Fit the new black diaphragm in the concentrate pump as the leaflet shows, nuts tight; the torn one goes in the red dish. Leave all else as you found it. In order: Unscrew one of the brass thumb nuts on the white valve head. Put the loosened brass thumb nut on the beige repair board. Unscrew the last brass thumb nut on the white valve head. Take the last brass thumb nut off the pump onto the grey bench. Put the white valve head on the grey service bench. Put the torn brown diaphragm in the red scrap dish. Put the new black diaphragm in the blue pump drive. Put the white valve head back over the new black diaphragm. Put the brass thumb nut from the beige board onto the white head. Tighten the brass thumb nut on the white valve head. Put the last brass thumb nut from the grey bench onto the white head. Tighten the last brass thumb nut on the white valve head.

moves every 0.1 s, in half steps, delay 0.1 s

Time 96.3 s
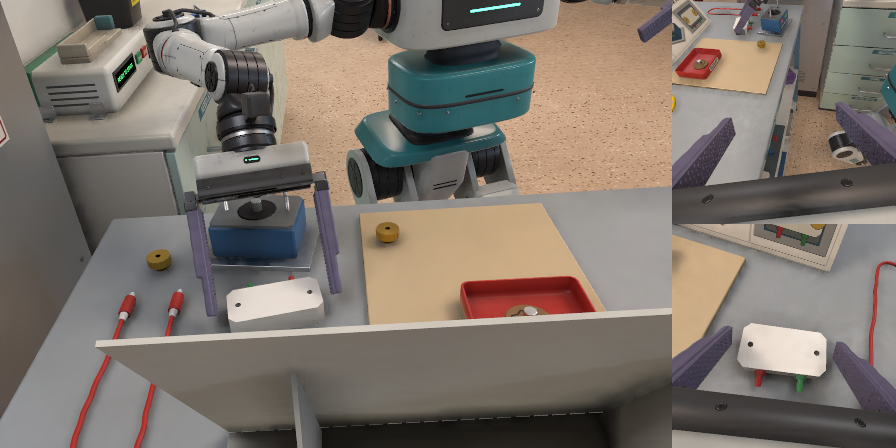C534 R475612372514576436402500479128e430567480 L612572449419556481472491596128e683575523

hold
hold
hold
R500498500500498500468
hold
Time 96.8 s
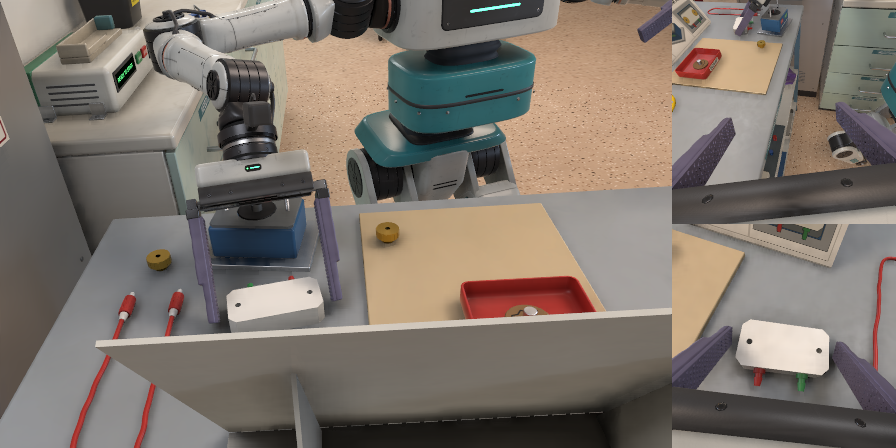C534 R475614372514576436402500479128e430568481 L612572449419556481472491596128e683575523

hold
hold
hold
hold
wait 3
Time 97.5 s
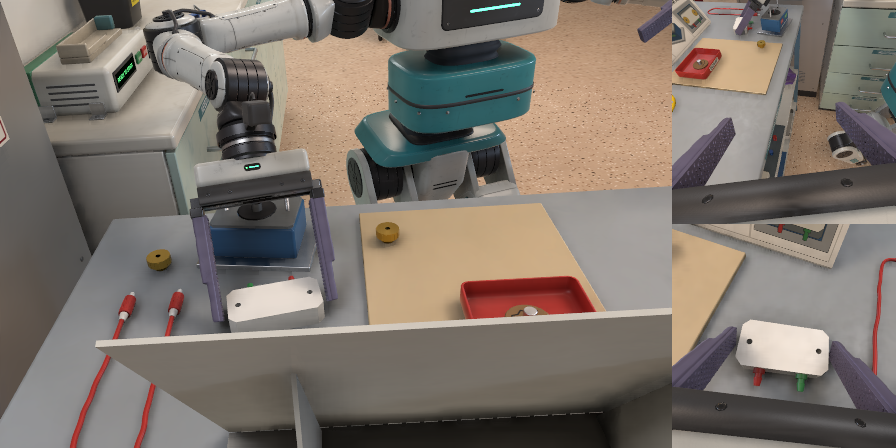C534 R475614372514576436402500478107e430568481 L612572449419556481472491596128e683575523

hold
R500484500501502498500
R500456500501504498500
R500424500501506496500
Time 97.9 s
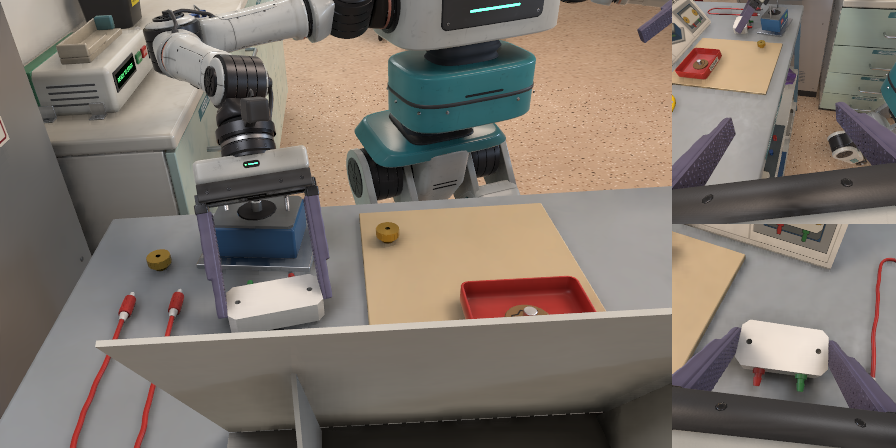C534 R475612372514576437402501479106e430567481 L612572449419556481472491596128e683575523

R502404501502506494500
R500396500500508494500e509492480
R499396502500508494500e513488475
R494416525501510496500
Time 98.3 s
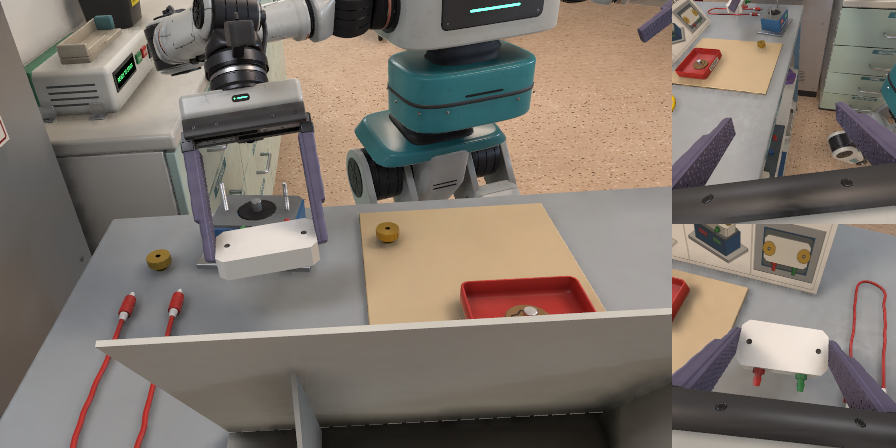C534 R475591372514576436401505485106e432566477 L612572449419556481472491596128e683575523

R487454565499516502500
R476482591498520506500
R476494599500518506500
R477500600502518507500
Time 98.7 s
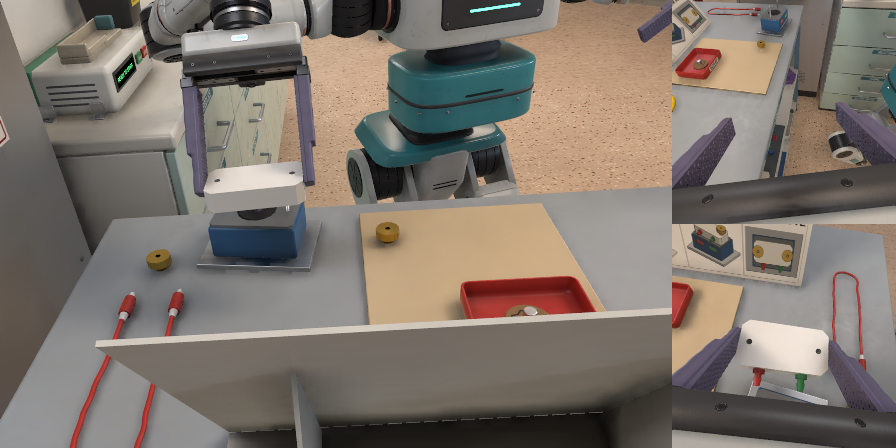C534 R471581387504576435400503497106e429563483 L612572449419556481472491596128e683575523

R477504602502518507500
R482514580501516504500
R490534543500510500500
R497538516503504499500
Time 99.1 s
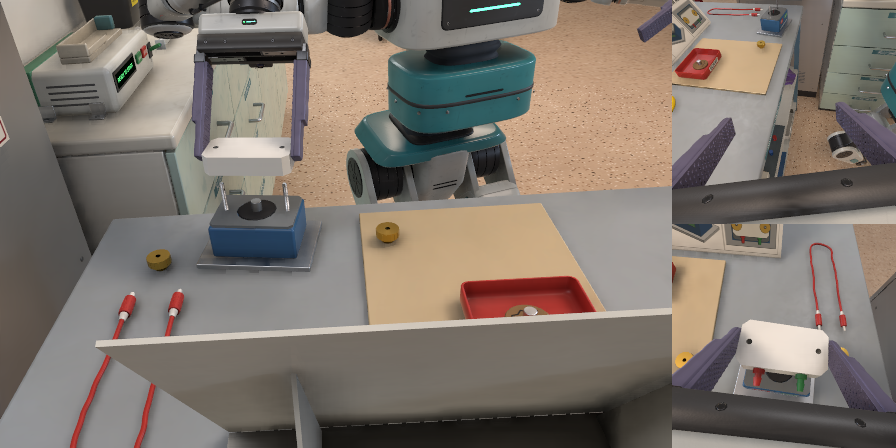C534 R467583406493575434400499510106e423558500 L612572449419556481472491596128e683575523

R501518504503502499500
hold
hold
R500500500
R498504499
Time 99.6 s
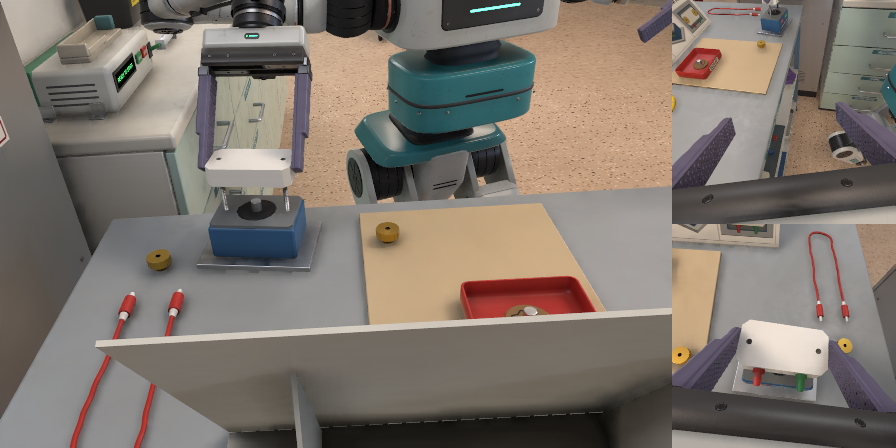C534 R467587407492576436401500511106e423557503 L612572449419556481472491596128e683575523

R498510499
R497512501
R497508501
R500504500
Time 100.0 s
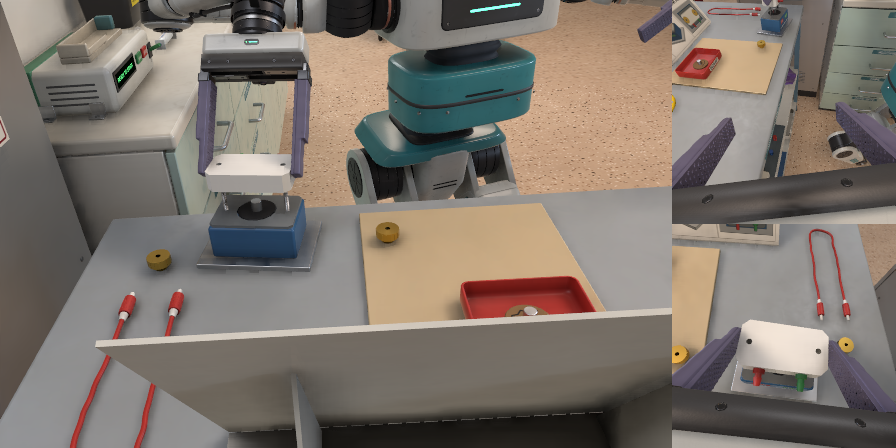C534 R466589407492576436401500511106e423556504 L612572449419556481472491596128e683575523

R500506500
R500506500
hold
R502500501
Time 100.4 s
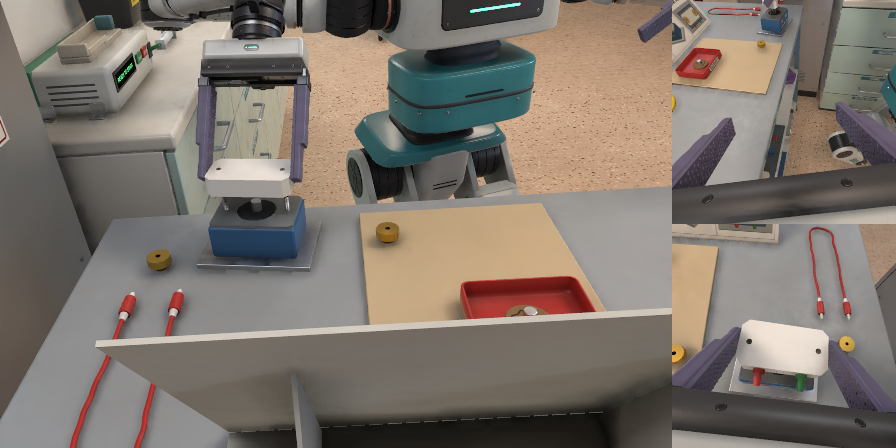C534 R466591406492576436401500511106e423556505 L612572449419556481472491596128e683575523

hold
hold
R500514500
R500528500e496502511
R498530499e496502511
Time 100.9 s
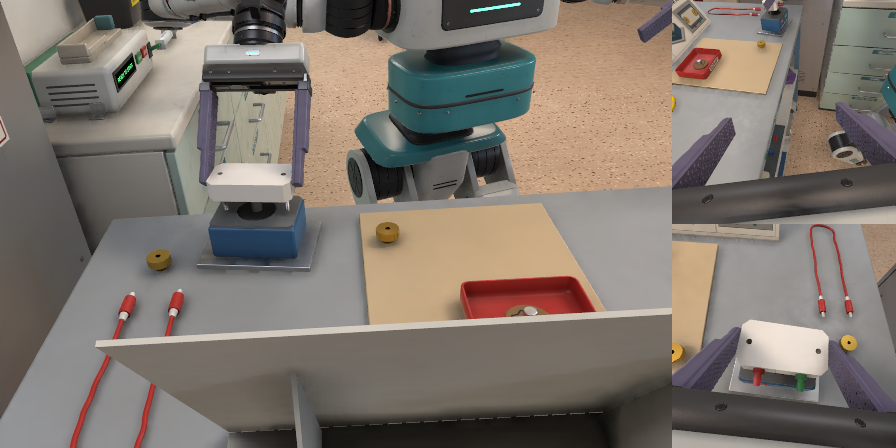C534 R466593406493576436401500511106e423556505 L612572449419556481472491596128e683575523

R498526499e497500509
R499522502500500500500
R499518502500500500522
R500508500
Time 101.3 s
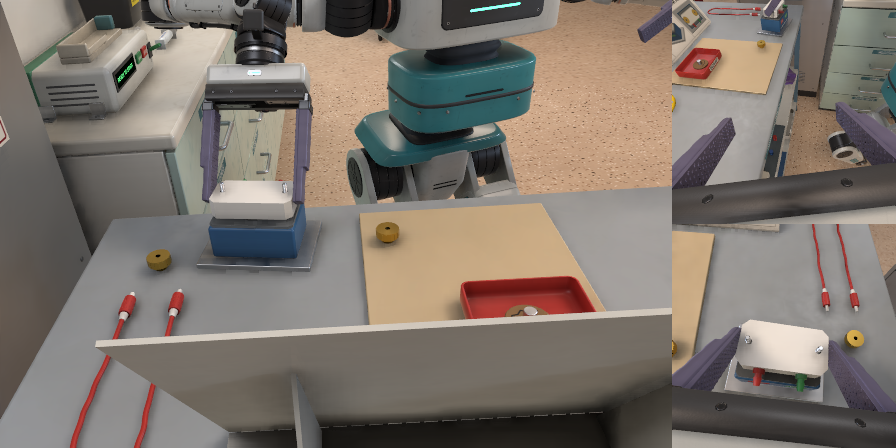C534 R466599406493576435401500511106e422556507 L612572449419556481472491596128e683575523

hold
hold
hold
hold
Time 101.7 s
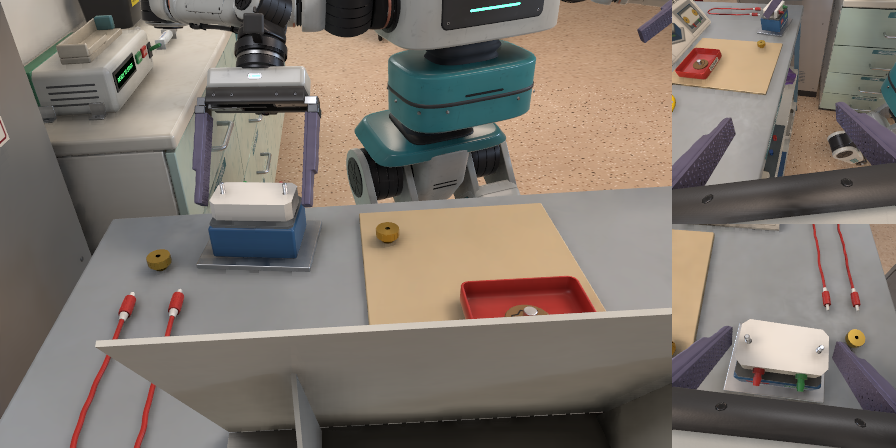C534 R466600406493576435401500511128e422556507 L612572449419556481472491596128e683575523

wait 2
R500472500501480515500
R502442501504460533500
R511428499508446545500
R520432498515440549460
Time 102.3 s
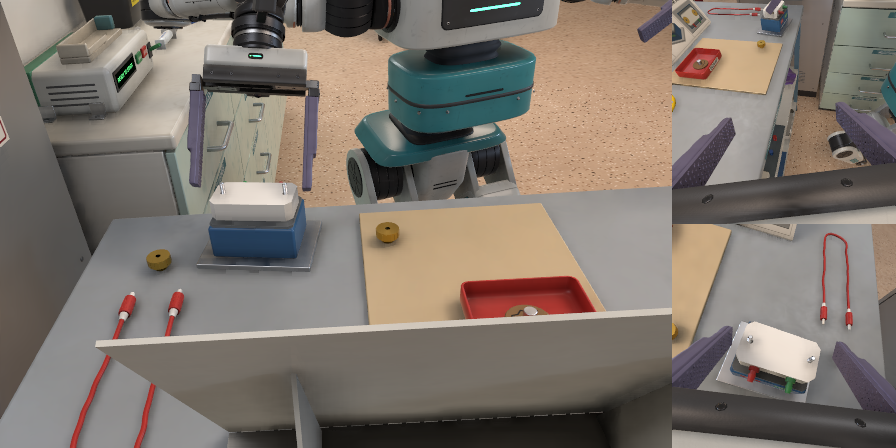C534 R467591407493576435402483491128e423556506 L612572449419556481472491596128e683575523

R535454497523442544460
R549480497529448535460
R558496496530452529500
R560502497530454525460
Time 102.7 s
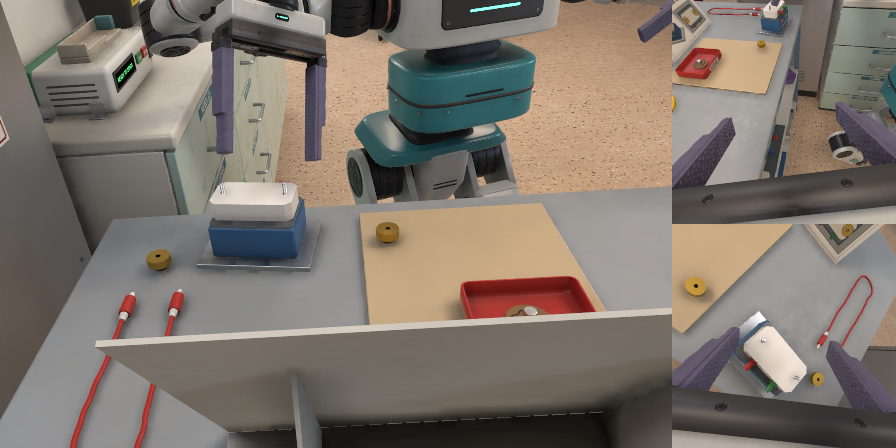C534 R476583406495585448425462446100e427561487 L612572449419556481472491596128e683575523

R559506499531454521461e557506409 Le500502500
R559506499530452518500e554486427 Le500502500
R559502499529452514500e551472441 Le500500500
R559502499530452512500e547462452
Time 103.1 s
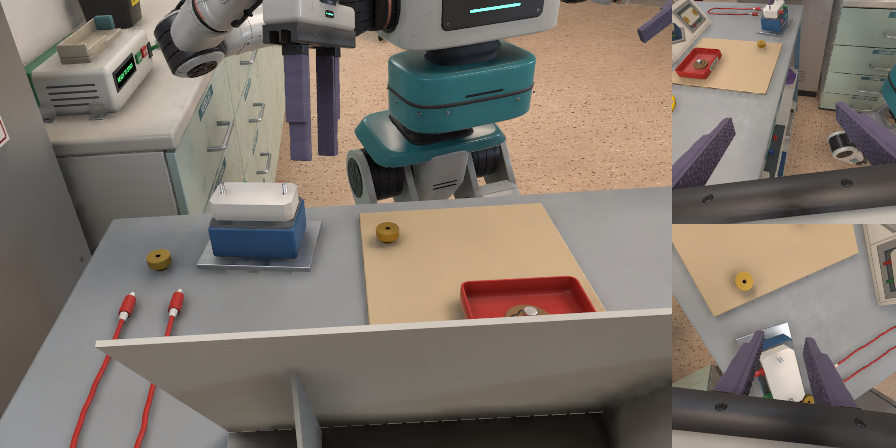C534 R489584406497595468456470415050e440563466 L612572449419556481472491596128e683575523

R559502499528450509500e547456459
R559504499529448508500e551456462
R558512498526442504500e546462469
R551524500523436501500e537468478
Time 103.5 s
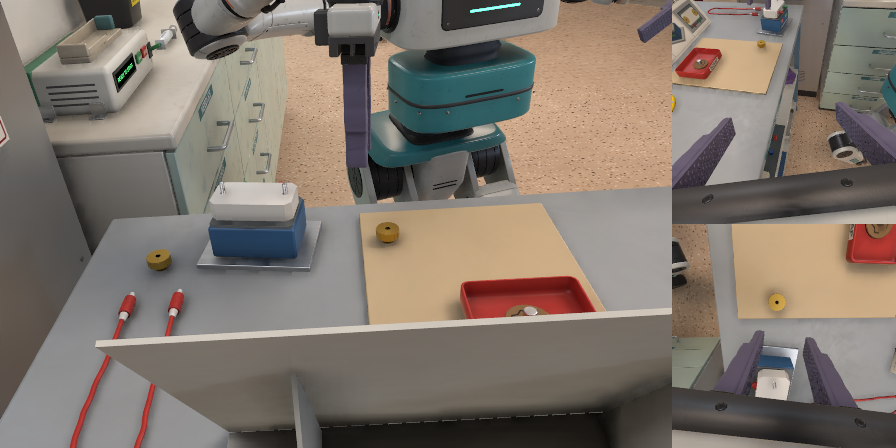C534 R502584405498599490495489401050e451554456 L612572449419556481472491596128e683575523

R534550501516426501500e515480494
R519572500508420501500
R506570500503432499500
R501556498501452498500
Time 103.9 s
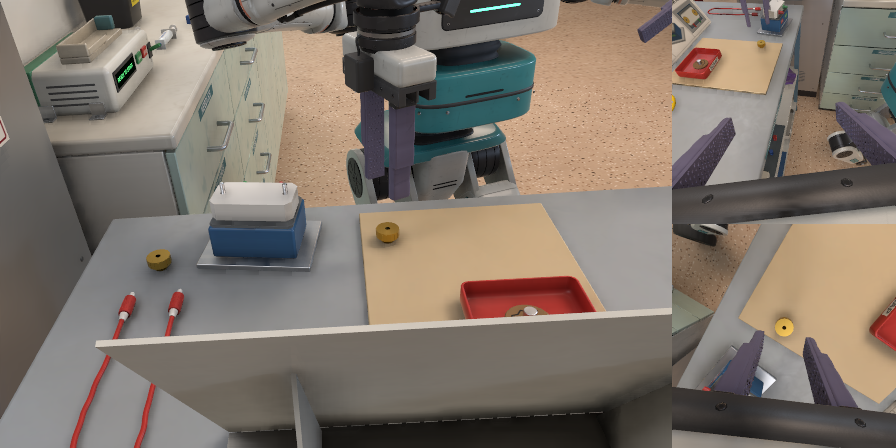C534 R509597406499600500550501413050e456551453 L612572449419556481472491596128e683575523

R500528500501476498500
R500508500500492500500
hold
hold
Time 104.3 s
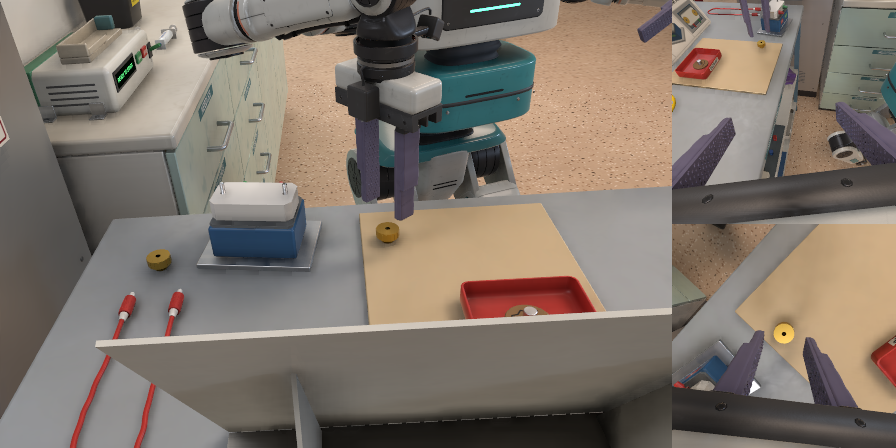C534 R509602405500600500564500423050e455554453 L612572449419556481472491596128e683575523

R502518501500502500494
R502534501
R500538500
R500534500
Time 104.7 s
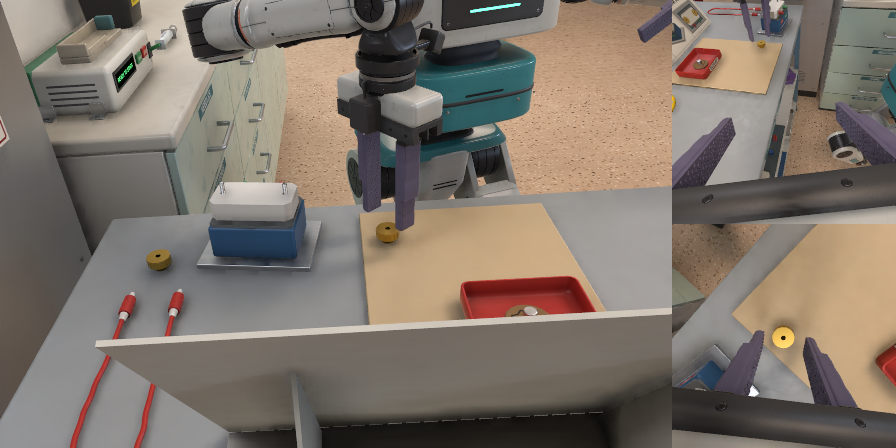C534 R509607405500600500563501422050e454555453 L612572449419556481472491596128e683575523

R499530502
R500524500
R500514500
hold
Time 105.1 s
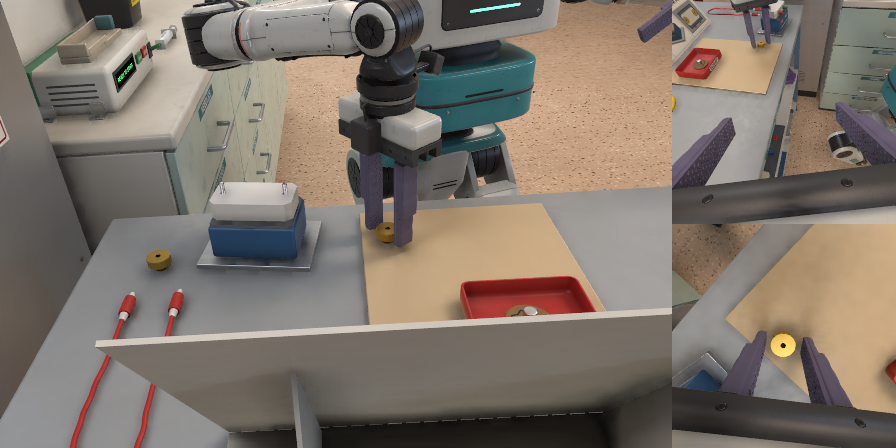C534 R509613405500600500563500422044e453558454 L612572449419556481472491596128e683575523

hold
hold
R500500500498500499477
hold
hold
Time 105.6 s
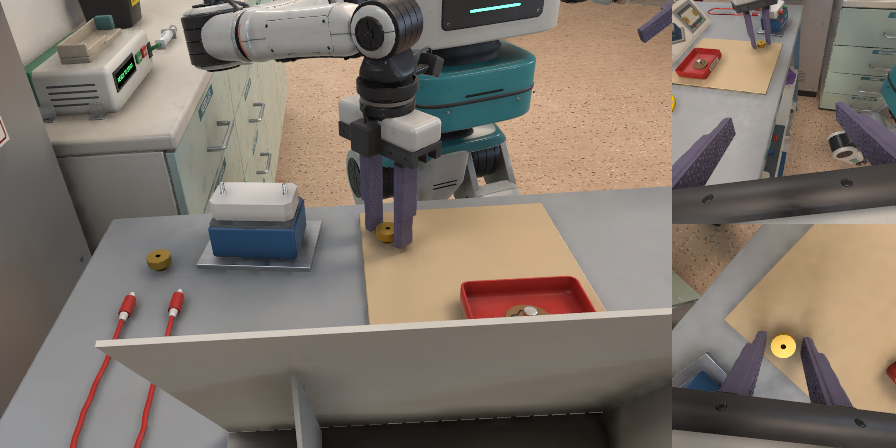C534 R509613406500600499563500422044e453558454 L612572449419556481472491596128e683575523

hold
hold
hold
R500486500502492501500
R500460500500478500490
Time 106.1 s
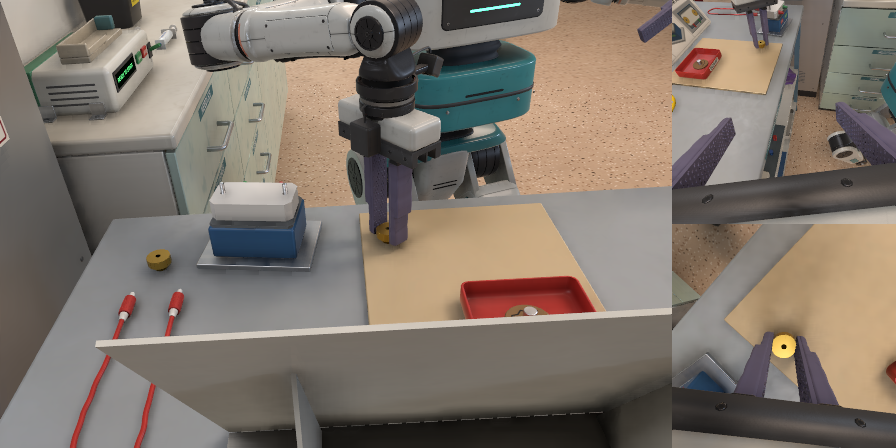C534 R509613406500600500563500422027e453558454 L612572449419556481472491596128e683575523

R500434500500466500500
R500416500500456500500
R500408500500450500500e516452497
R500406500500448500500e516436503
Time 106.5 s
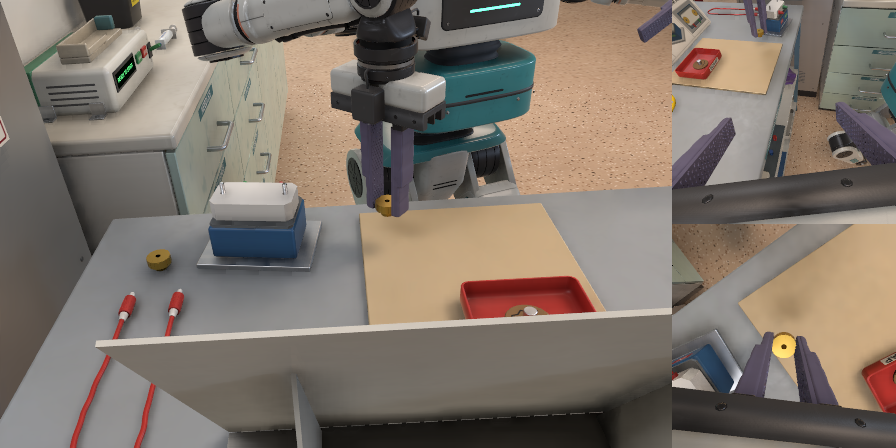C534 R509600406500600500580500440027e455554453 L612572449419556481472491596128e683575523

R478424501499448502500e501440515
R442458504499446502500e473468529
R414484505500446500500e455500536
R405496507502448501500
